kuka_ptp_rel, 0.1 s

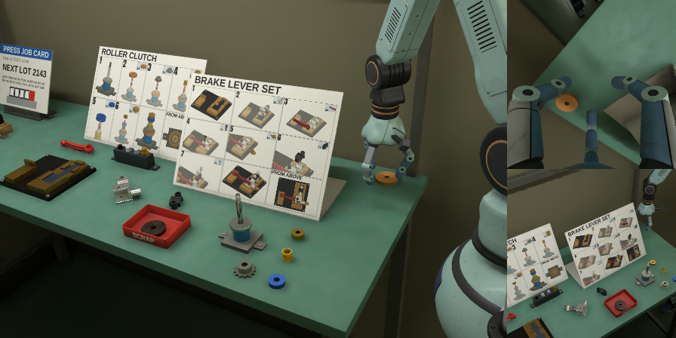R joints 28 20 130 7 25 -59, 316 -170 81, 0 0 -100, 91 42 0, 66, tips 0 -41 147, 36 21 146, -36 21 147. Torso joints 306. Base. Camera -124 800 714, 56 -65 -50, -78 -62 -7

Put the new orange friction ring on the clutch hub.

PTP_REL {A1 1.29, A2 1.93, A3 -2.05, A4 -0.16, A5 0.26, A6 0.69}
GRIP(66.8)
